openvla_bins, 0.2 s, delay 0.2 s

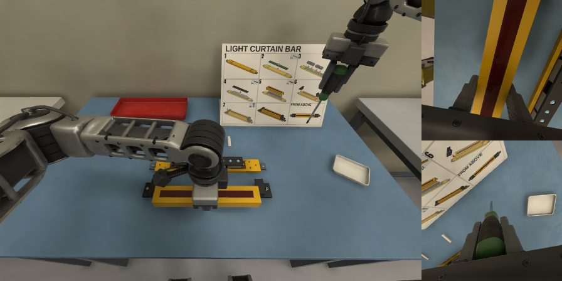R 341 -156 462, 0 66 75, 89 34 -29, 29. L -10 142 412, 0 65 76, 1 -76 65, 43. Base. Head -2 49. Camera 471, 0 -66 -75

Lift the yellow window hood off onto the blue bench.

128 128 128 128 128 128 45 128 134 134 128 128 128 76 128 128 128 128 128
